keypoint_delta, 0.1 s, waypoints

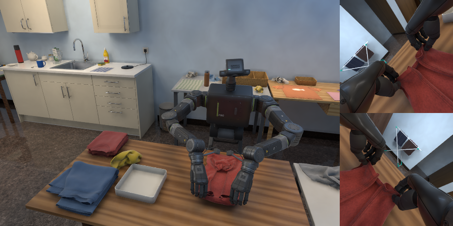R 135 780 784, 1 99 -14, 6 -14 -99, 0, tips 17 44 122, 21 58 126, 3 56 124, -12 51 122, -28 54 109. L 276 781 745, -8 99 -11, 59 14 79, 0, tips 17 -46 122, 22 -61 126, 5 -54 124, -13 -51 122, -27 -53 109. Base. Camera 843, -1 42 91, 100 2 0

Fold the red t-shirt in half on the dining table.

R506461521500499501500499501t500514494i499487495m500496498r500501500l500500500 L507461519t501486494i498516494m500504498r500499500l500500500 B500500500
